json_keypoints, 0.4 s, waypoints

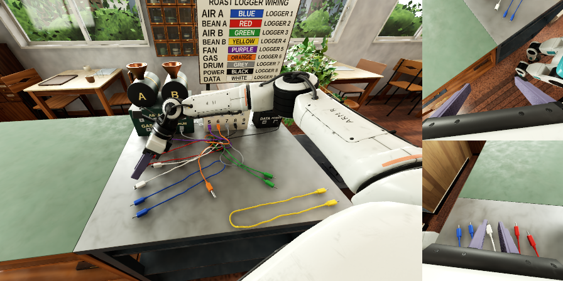R 543 23 898, 5 63 -77, 93 -32 -20, 31. L 327 393 1021, 16 -20 -97, -77 -64 0, 128. Base. Head -29 40. Camera 144 -41 1303, 67 -37 -64, -49 -87 0
{"right": {"points": [537.1, -52.5, 990.7, 519.6, 31.6, 903.0, 567.4, 15.3, 893.0]}, "left": {"points": [307.6, 416.7, 1136.8, 270.3, 345.3, 1021.1, 384.2, 439.8, 1020.8]}, "base": [0.0, 0.0, 0.000], "head": [-0.506, 0.700]}

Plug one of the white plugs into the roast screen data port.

{"right": {"points": [498.8, -79.0, 1008.6, 497.8, -0.8, 914.0, 546.6, -17.3, 913.9]}, "left": {"points": [307.4, 416.6, 1136.9, 270.2, 345.3, 1021.1, 384.1, 439.8, 1020.9]}, "base": [-0.1, 0.0, 0.000]}
